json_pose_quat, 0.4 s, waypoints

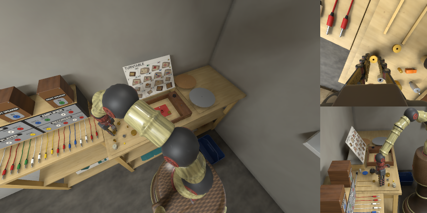R 547 342 41, -1 -1 -100, 53 -85 0, 25. Base. Camera 47 168 899, 54 -25 -80, -41 -91 1
{"arm": {"position": [0.547, 0.342, 0.041], "rotation": [0.002, 0.961, 0.278, -0.004], "gripper": 0.025}, "base": [0.000, 0.000, 0.000]}

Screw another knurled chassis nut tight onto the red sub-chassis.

{"arm": {"position": [0.543, 0.290, 0.075], "rotation": [0.001, 0.911, 0.411, -0.003], "gripper": 0.017}}
